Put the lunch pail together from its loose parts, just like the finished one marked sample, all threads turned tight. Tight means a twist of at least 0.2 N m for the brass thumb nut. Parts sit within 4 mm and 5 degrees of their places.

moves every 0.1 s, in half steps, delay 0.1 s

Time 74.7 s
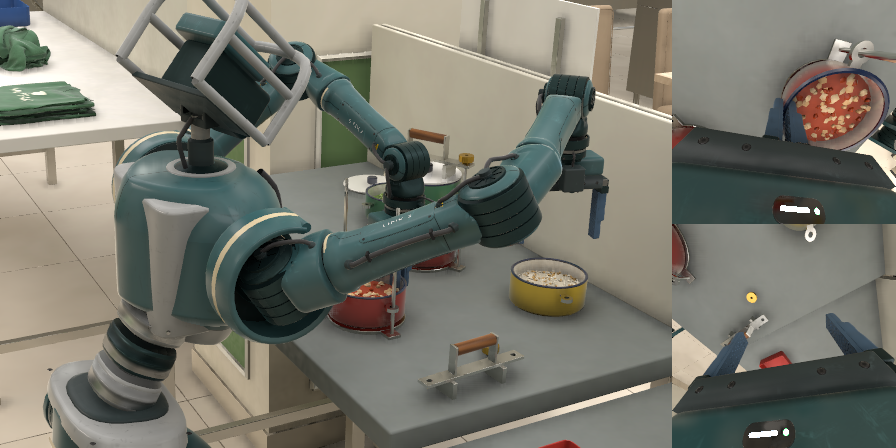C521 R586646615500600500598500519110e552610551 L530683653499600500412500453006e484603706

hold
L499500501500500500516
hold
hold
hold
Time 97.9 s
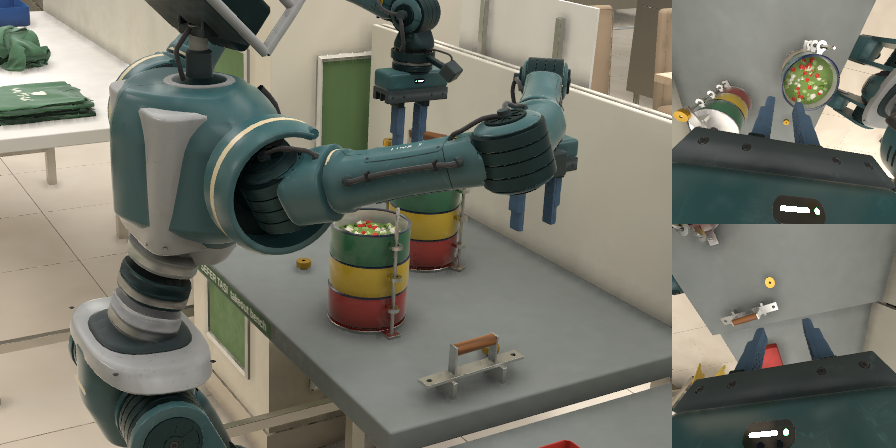C521 R575639610500600501588499548050e552589538 L530621653499600499411499454031e471552696

L500448500
L500468500
L500488500
hold
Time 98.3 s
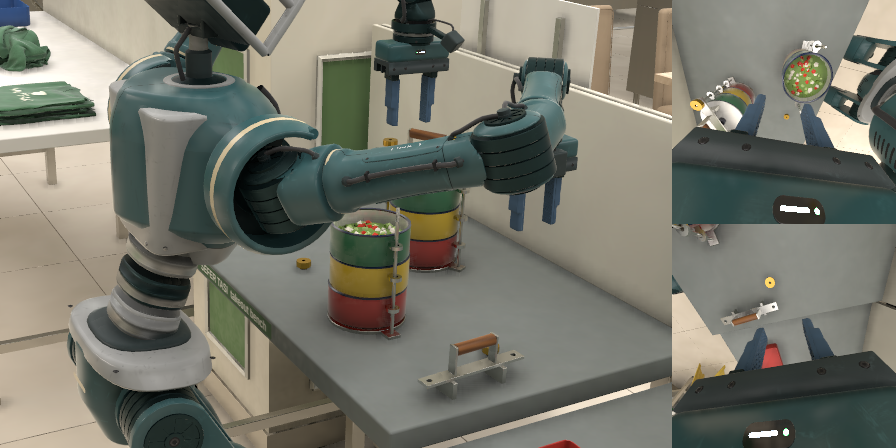C521 R575639610500600501588499548050e552589538 L530611653500600500411500454051e469550695

hold
L499500501
L494500506499502501500
L485502516497504503500
L474502527496508504500e487512543
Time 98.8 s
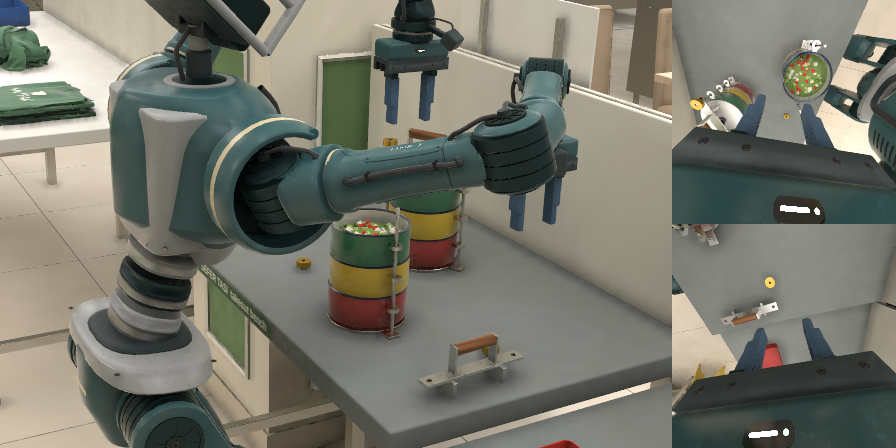C521 R575639610500600501588499548050e552589538 L530611654500600499411499454051e468550695

L463502539496510504500e483522561
L456504549494514506500e479532574
L449508559494516506500e472542581
L443508565496516504500e465550586
